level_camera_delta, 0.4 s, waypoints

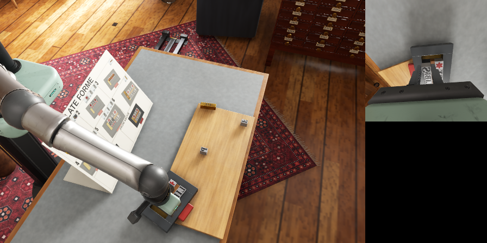R -78 851 304, 5 100 7, -81 0 59, 25. Base. Camera 927, -2 80 59, 100 3 0

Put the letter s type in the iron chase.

R501511501499500500495
